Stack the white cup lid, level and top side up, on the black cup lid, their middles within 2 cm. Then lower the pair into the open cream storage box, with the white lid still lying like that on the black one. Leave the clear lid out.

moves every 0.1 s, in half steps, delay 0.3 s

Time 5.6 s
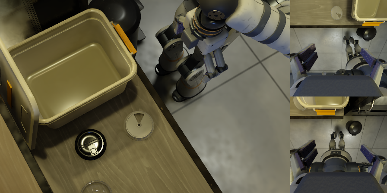C571 R516710410500600500447500585120e505676472 L543710347500600500447500585120e602685340

hold
L496512495499500502500
L490530490498502504500
L478560482494506508500
L469588472488510514500e514546460
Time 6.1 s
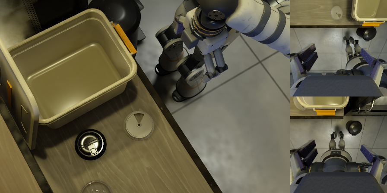C571 R516710410500600500447500585120e505676472 L542710347500600499447500585120e602685340

L463608467484514521500e521566448
L461614466481516526500e521580443
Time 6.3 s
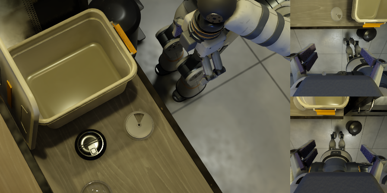C571 R516710410500600500447500585120e505676472 L541715345498600498448500586120e602687338

L460616465480516530500e529582450
L460616465479518534500
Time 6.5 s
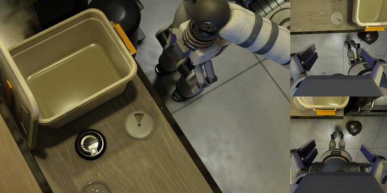C571 R516710410500600500447500585120e505676472 L536728341490599492453502588120e604692334

L460616465481518535500
L461616466481520535500
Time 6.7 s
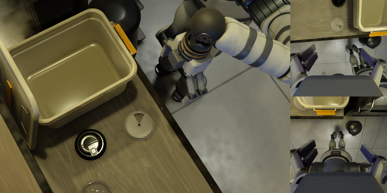C571 R516710410500600500447500585120e505677472 L534736339483598488457504590120e606700329

L462616469482520534500
L462618469485518533500
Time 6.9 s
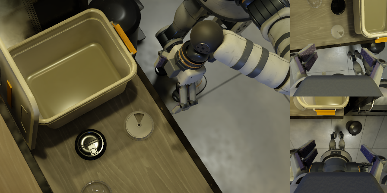C571 R515710410500600500447500585120e504677472 L530747336471594483462505592120e609707325

L461618470488516527500
L460616472491512522500
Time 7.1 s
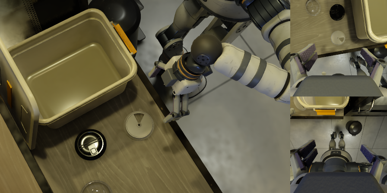C571 R516710410500600500447500585120e505677472 L526758332461590480467506594120e613713323

L462608478494508515500
L466596479497504510500
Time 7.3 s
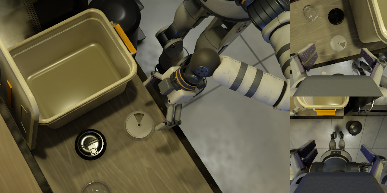C571 R516710410500600500447500585120e505677472 L522769330452585479471507596120e615719322

L474574486
L481554490
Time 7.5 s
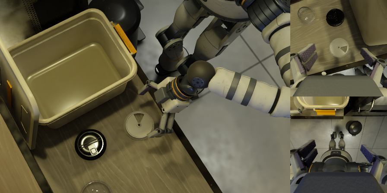C571 R516710410500600500447500585120e505677472 L518782327446582479474508596120e613723321

L489530494
L495514497
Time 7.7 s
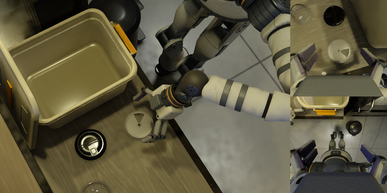C571 R516710410500600500447500585120e505677472 L516787326445581479475508596120e610724320

hold
hold
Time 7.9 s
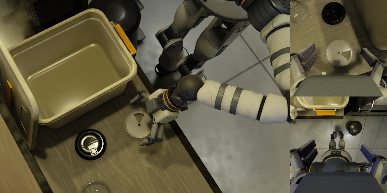C571 R516710410500600500447500585120e505677472 L514791326445581479475508596120e608725320

hold
L500506500
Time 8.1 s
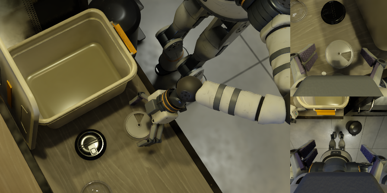C571 R516710410500600500447500585120e505677472 L514791326445581479475508596120e608725320

L499514502
L497518501
L497514501
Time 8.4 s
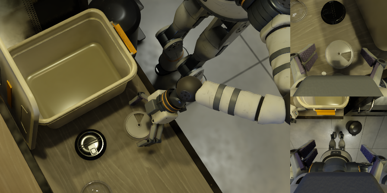C571 R516710410500600500447500585120e505677472 L514791326445581479475508596120e608725320

hold
L500504500
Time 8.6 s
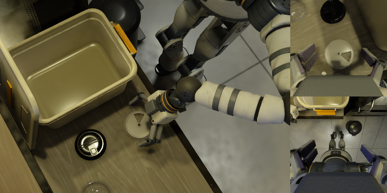C571 R516710410500600500447500585120e505677472 L514793326445581479475508596120e607726320

hold
L500502500500500500469
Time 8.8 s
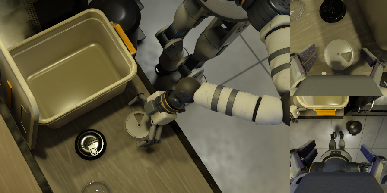C571 R516710410500600500447500585120e505677472 L514794326445581479474508596120e607726320

hold
hold
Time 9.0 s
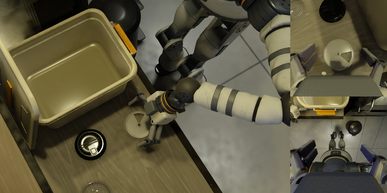C571 R516710410500600500447500585120e505677472 L514794326445581479475508596120e607726320

hold
hold
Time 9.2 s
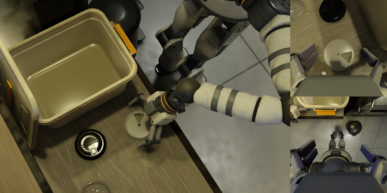C571 R516710410500600500447500585120e505677472 L514794326445581479475508596120e607726320

hold
L499504497
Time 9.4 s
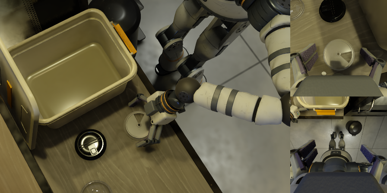C571 R516710410500600500447500585120e505677472 L514794326445581479475508596101e607726320

hold
L499498497498500499497
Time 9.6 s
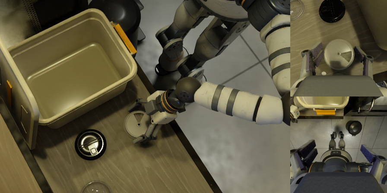C571 R516710410500600500447500585120e505677472 L514794326444580479475508596091e607726320

L499486497
L495470497
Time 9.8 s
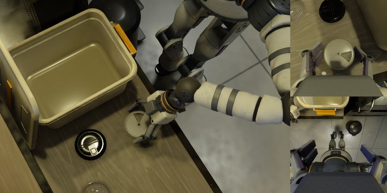C571 R516710410500600500447500585120e504677472 L514794326445581479475508596091e607726320

L488454496
L487456495
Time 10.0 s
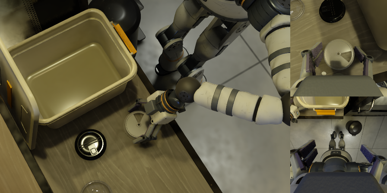C571 R515710410500600500447500585120e504677472 L514793326445581479475508596091e607726320

hold
hold
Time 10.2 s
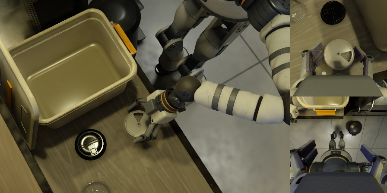C571 R516710410500600500447500585120e505677472 L513789325445580478475509596091e607724320

hold
hold
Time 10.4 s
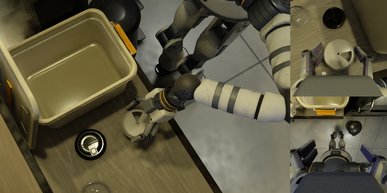C571 R516710410500600500447500585120e505677472 L512786325445581478475509596091e607722320

hold
L488488496
L475476491
L449462482
L426460477500502500500e438478506
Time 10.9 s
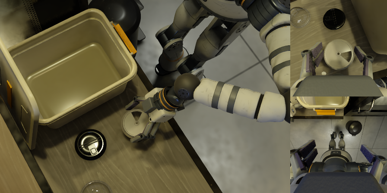C571 R516710410500600500447500585120e505677472 L512786325445581478475509596091e606722320

L407468471
L399484469
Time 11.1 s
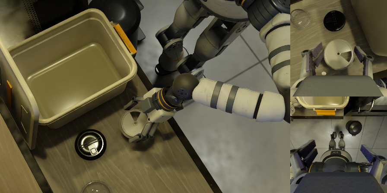C571 R516710410500600500447500585120e505677472 L508782323445581478475508596091e603720321

L403500469500502500500
L413512472
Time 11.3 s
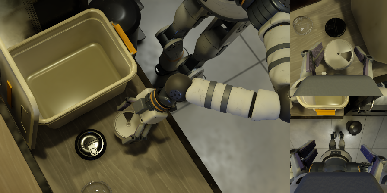C571 R516710410500600500447500585120e505676472 L502779322445581479475508597091e596718321

L431520477
L446522483
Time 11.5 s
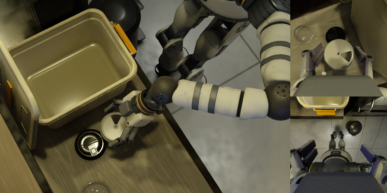C571 R516710410500600500447500585120e505676472 L492778319445581479476508597091e587717323

L464520487
L478516491
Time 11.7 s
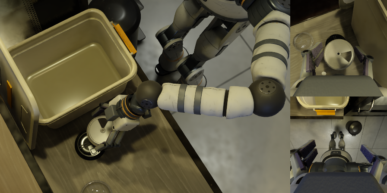C571 R516710410500600500447500585120e505676472 L484780316446581480477508597091e580718325

L489510494499500502500
hold
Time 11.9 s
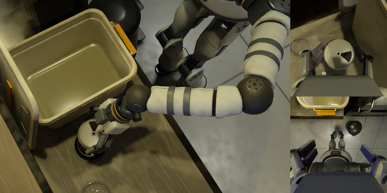C571 R516710410500600500447500585120e505676472 L479782315445581480477508597091e576719326

hold
hold
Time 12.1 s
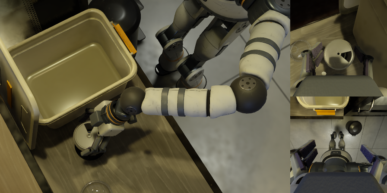C571 R516710410500600500447500585120e505676472 L477783314445581480477508597091e574720326

L504512488
L507524479
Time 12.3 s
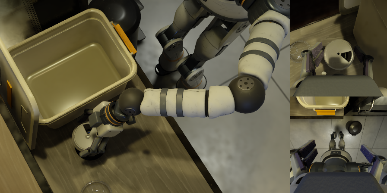C571 R516710410500600500447500585120e505676472 L477783314445581480477508597091e574720326

L509538480e504526493
L505540487
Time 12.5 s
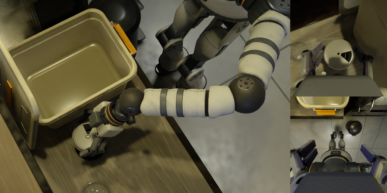C571 R516710410500600500447500585120e505676472 L477784314445581480477508597091e574720326

L503534495
L502524496500500500516
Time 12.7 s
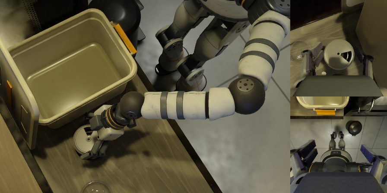C571 R516710410500600500447500585120e505676472 L478787311445581480477508597091e575722326

L500512500
hold
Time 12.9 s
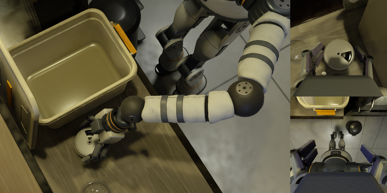C571 R516710410500600500447500585120e505676472 L478791311445581480477508597091e575725325

hold
hold
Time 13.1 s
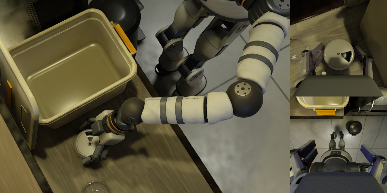C571 R516710410500600500447500585120e505676472 L478792310445581480477508597091e574725325

hold
hold
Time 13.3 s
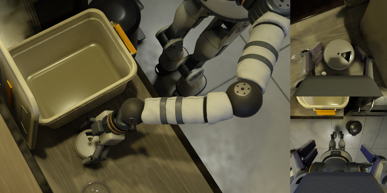C571 R516710410500600500447500585120e505676472 L478792311445581480477508597107e574725325

L498504499502500496500
L498508499502498492500
L498512499504498488500
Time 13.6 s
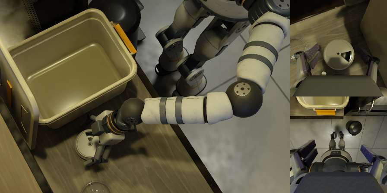C571 R516710410500600500447500585120e505676472 L478792311445581480477508597107e574725325

L498510499504498488500
L497508501506500489500
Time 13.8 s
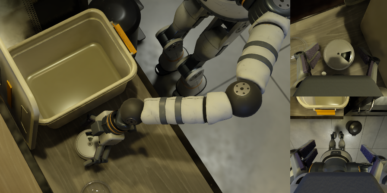C571 R516710410500600500447500585120e505676472 L478793310447582480477508597107e573725326

L497506501504500493500
L499504502
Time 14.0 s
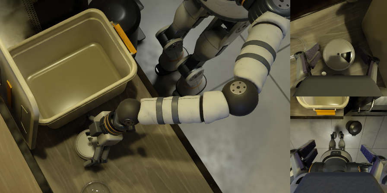C571 R516710410500600500447500585120e505676472 L478794310450584481476507597107e571726327

hold
hold
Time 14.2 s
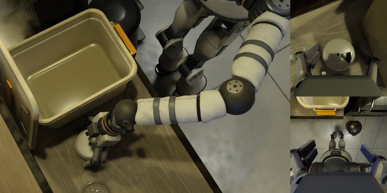C571 R516710410500600500447500585120e505676472 L478795310452586483476507597107e570726327

hold
L500500500500500500484
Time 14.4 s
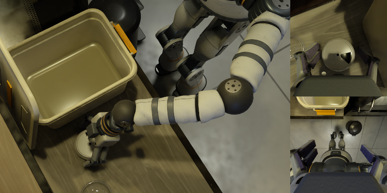C571 R516710410500600500447500585120e505676472 L478795311453586483476507597107e569726327

hold
hold
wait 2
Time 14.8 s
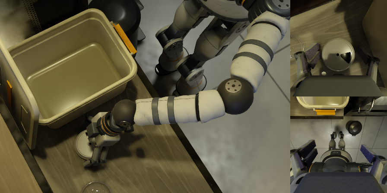C571 R516710410500600500447500585120e505676472 L478795311453586483476507597107e569726327

L498506499498500499497
L498498499
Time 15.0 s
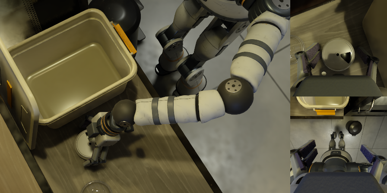C571 R516710410500600500447500585120e505676472 L478794311452586483476506597093e570726327

L498486499
L498470504
